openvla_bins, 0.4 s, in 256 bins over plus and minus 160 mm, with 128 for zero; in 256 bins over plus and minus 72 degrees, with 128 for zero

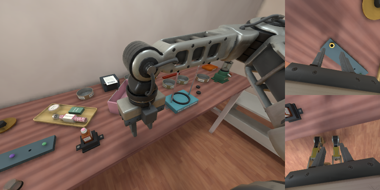R -2 102 320, 0 79 61, 87 -30 39, 43. L -618 208 325, 1 79 62, 54 -52 66, 44. Base. Camera 450, 0 -79 -62

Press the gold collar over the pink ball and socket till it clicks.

128 128 128 128 128 128 101 125 142 138 128 128 128 103 128 128 128
